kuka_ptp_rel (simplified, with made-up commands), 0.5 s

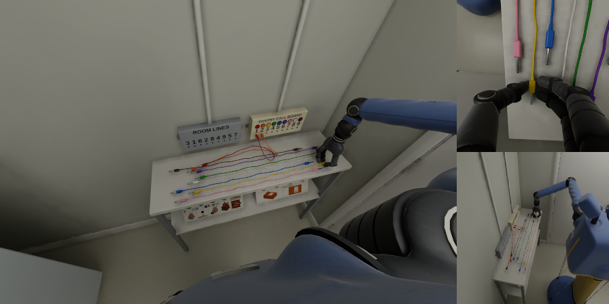R joints 94 90 -119 98 -65 -3 105, 485 -778 22, -1 0 -100, 99 -15 -1, 14, tips 0 -20 177, 15 17 178, -15 17 178. Torso joints 838. Base. Head -22 48. Camera 125 -39 792, 62 -25 -74, -37 -93 0

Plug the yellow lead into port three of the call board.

PTP_REL {A1 -0.06, A2 0.03, A3 -0.02, A4 0.08, A5 0.24, A6 -0.27, A7 0.06}
GRIP(0.0)
SET_thumb({thumb_x 0.0, thumb_y 13.2, thumb_z -5.7})
SET_index({index_x 0.0, index_y -10.5, index_z -3.4})
SET_middle({middle_x 0.0, middle_y -9.4, middle_z -3.4})
